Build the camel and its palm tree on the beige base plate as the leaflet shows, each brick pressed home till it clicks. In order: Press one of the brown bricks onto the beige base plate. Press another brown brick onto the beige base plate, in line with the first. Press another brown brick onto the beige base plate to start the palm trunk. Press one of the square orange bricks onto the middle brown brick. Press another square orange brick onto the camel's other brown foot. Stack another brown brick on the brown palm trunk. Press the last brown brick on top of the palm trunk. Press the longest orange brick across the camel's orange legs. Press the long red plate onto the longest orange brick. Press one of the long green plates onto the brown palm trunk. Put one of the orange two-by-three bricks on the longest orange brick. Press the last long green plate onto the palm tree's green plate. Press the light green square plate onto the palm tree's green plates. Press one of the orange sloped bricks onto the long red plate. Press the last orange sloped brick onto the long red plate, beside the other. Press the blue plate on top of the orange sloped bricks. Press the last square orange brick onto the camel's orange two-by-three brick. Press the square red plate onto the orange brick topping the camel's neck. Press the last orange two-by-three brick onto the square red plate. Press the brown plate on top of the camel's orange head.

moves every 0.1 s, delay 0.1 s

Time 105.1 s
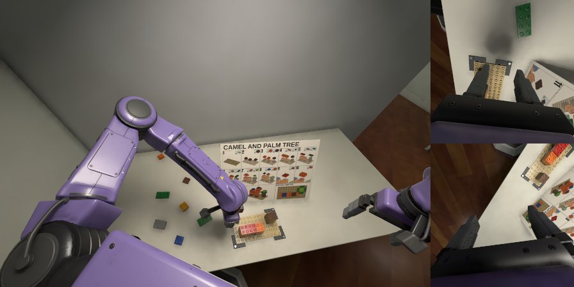C550 R602618279500600500419500558094e633564201 L513673301501600500486500599049e449571329

L438507526500503501500e435499489
L438508526
L438509526500503501500
L438509526
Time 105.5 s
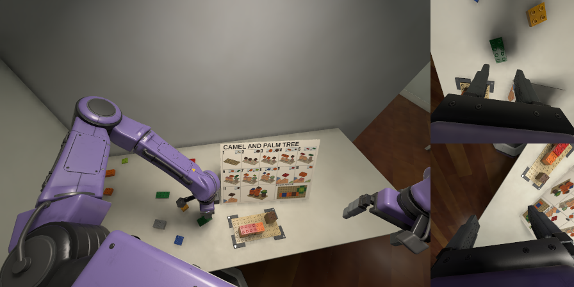C550 R602617279500600500419500558094e633564201 L490675310500600500489500599049e422569325

L438510526501503500500e439504469
L438511526501503501500e440506465
L438512526501503501500e444510461
L438513526500503501500
